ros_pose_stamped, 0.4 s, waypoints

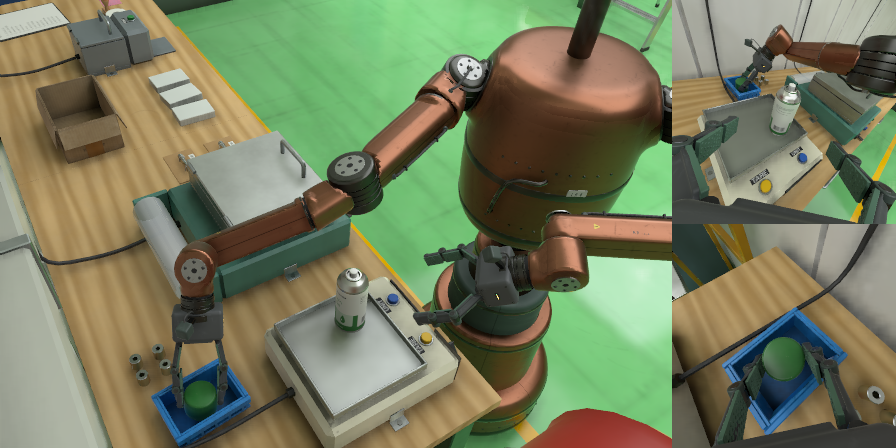R 776 -634 57, 53 13 -84, 37 -92 9, 64. L 554 -247 246, 0 -86 -50, -100 0 0, 138. Camera 1307 -265 1139, -69 -14 -70, -23 97 3
right_pose: {position: {x: 0.7756, y: -0.6336, z: 0.0565}, orientation: {x: -0.938, y: -0.195, z: -0.285, w: 0.012}}
right_gripper: {position: 0.0637}
left_pose: {position: {x: 0.5538, y: -0.2470, z: 0.2456}, orientation: {x: 0.613, y: -0.613, z: 0.352, w: 0.353}}
left_gripper: {position: 0.1377}

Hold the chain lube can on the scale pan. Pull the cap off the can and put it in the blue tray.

right_pose: {position: {x: 0.7760, y: -0.6338, z: 0.0434}, orientation: {x: -0.938, y: -0.194, z: -0.287, w: 0.012}}
right_gripper: {position: 0.0528}
left_pose: {position: {x: 0.5537, y: -0.2469, z: 0.2455}, orientation: {x: 0.612, y: -0.614, z: 0.353, w: 0.353}}
